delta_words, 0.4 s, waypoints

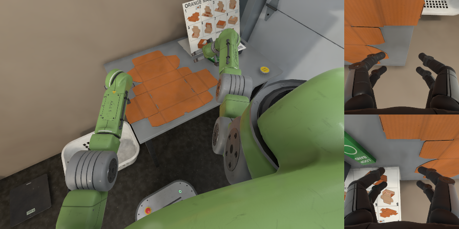R 170 619 767, -31 77 56, -88 -1 -48, 71, tips 18 -44 147, 18 44 146, -18 44 146, -18 -43 146. L -267 619 525, -31 77 56, -88 0 -48, 72, tips 18 44 147, 18 -44 147, -18 -44 147, -18 44 147. Base. Camera 1512, 0 86 50, 100 0 0

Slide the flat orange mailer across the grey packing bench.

R down 59 away 2 tipright 1t500500500i500500500m500500500r500500500 L left 1 down 60 away 1 tipaway 0 open 1i500500500m500500500r500500500 B500500500
